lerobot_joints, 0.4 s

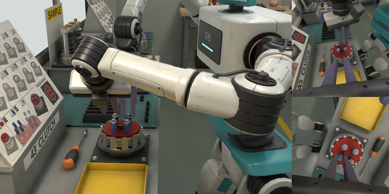R joints 140 -7 -136 99 -29 51 147, 391 12 114, 0 0 -100, 100 4 0, 19. L joints 93 57 -83 92 -47 80 -67, 451 157 196, -15 -69 -71, -98 20 0, 20. Torso joints 356. Base. Camera 484 970 549, -14 -92 -37, -99 15 0
{"right_j1.pos": 140.3, "right_j2.pos": -6.7, "right_j3.pos": -136.1, "right_j4.pos": 98.7, "right_j5.pos": -29.2, "right_j6.pos": 50.8, "right_j7.pos": 146.6, "right_grip.pos": 15, "left_j1.pos": 92.7, "left_j2.pos": 57.0, "left_j3.pos": -83.4, "left_j4.pos": 92.1, "left_j5.pos": -47.1, "left_j6.pos": 80.3, "left_j7.pos": -66.8, "left_grip.pos": 16, "t1.pos": 355.7, "forward.pos": 0.0, "left.pos": 0.0, "turn_left.pos": 0.0}

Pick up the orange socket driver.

{"right_j1.pos": 136.9, "right_j2.pos": 0.6, "right_j3.pos": -128.1, "right_j4.pos": 98.2, "right_j5.pos": -39.2, "right_j6.pos": 59.0, "right_j7.pos": 115.7, "right_grip.pos": 36, "left_j1.pos": 94.3, "left_j2.pos": 55.8, "left_j3.pos": -84.8, "left_j4.pos": 92.9, "left_j5.pos": -49.0, "left_j6.pos": 79.0, "left_j7.pos": -58.4, "left_grip.pos": 16, "t1.pos": 355.8, "forward.pos": 0.0, "left.pos": 0.0, "turn_left.pos": 0.0}
